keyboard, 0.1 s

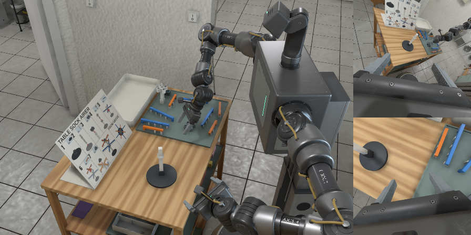R 19 1237 1385, -48 87 -14, -28 0 96, 86. L 71 978 765, -34 52 79, 76 -33 55, 110. Base. Camera 1368, -1 65 76, 100 1 0

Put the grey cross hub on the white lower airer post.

R> d7 f8 w19
